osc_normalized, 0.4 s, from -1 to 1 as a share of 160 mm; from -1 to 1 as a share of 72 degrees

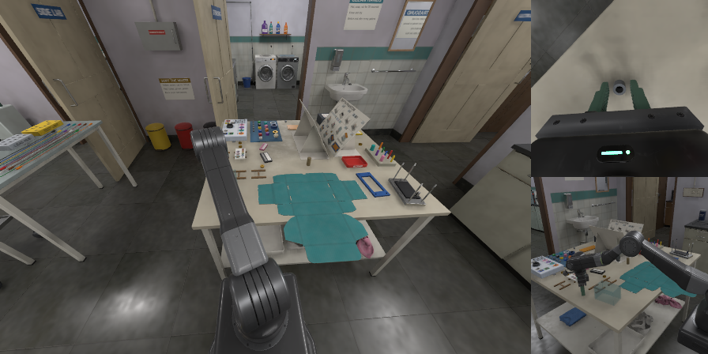R 763 196 19, 0 0 -100, 84 -55 0, 36. Base. Head -4 40. Camera -82 -5 674, 76 -5 -65, -7 -100 0

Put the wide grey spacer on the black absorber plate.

[0.000, -0.001, -0.008, 0.000, 0.000, 0.000, 1.00, 0.000, 0.000, 0.000, 0.000, 0.000]
